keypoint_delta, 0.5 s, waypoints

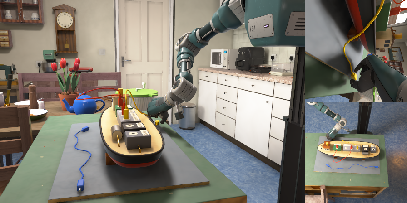R 21 291 1058, 4 75 66, -100 1 6, 14, tips 15 26 124, 15 67 125, 7 43 74, -10 41 66, -22 39 59. Camera 1136, 0 19 98, 100 0 0

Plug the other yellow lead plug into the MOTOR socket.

R500503501493501499507500499t499504500i500495500m500500500r500500500l500500500
